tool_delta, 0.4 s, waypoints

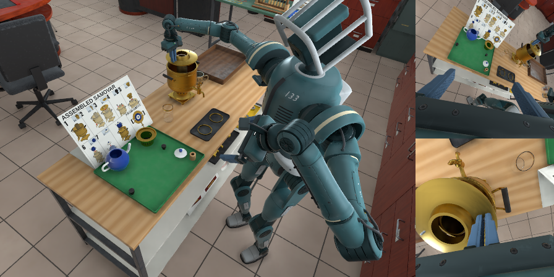R -137 755 1327, 7 100 6, -63 10 -77, 5. L 112 523 506, -49 66 56, 44 -36 82, 110. Base. Camera 1056, 5 72 69, 100 -7 0

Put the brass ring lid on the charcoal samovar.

R500502536501500500495 L500500500 B500500500
